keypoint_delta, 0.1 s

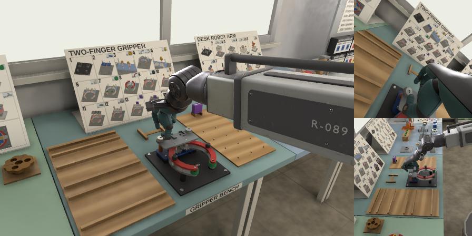R -28 423 676, -1 100 0, -41 -1 91, 13, tips 17 25 104, 17 71 105, 6 36 87, -8 31 78, -18 32 70. Base. Camera 510, 2 48 88, 100 -5 0

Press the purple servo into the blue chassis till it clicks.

R500495500t500500500i499500500m500499500r500500500l500500500 B500500500
